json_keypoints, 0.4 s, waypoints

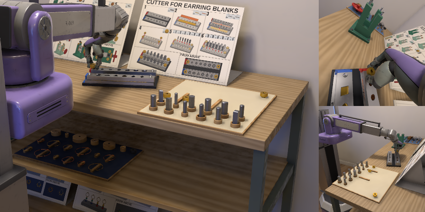R 688 207 52, 0 3 -100, 26 97 3, 17, tips 13 30 121, 23 62 123, 5 63 122, -8 30 73, -17 31 64. Base. Camera -864 -854 626, 83 42 -37, 45 -89 1
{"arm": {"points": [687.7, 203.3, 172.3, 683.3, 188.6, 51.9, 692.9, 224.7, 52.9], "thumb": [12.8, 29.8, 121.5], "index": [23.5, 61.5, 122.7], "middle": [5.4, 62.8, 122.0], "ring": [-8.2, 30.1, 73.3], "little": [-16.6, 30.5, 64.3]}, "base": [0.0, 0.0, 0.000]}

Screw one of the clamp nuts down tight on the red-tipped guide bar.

{"arm": {"points": [684.3, 205.3, 171.9, 677.1, 202.1, 51.6, 697.5, 211.2, 52.3], "thumb": [20.0, 58.8, 109.4], "index": [21.0, 47.2, 118.8], "middle": [5.2, 50.0, 116.5], "ring": [-8.1, 28.5, 67.1], "little": [-15.6, 29.5, 60.3]}, "base": [0.1, 0.0, -0.001]}
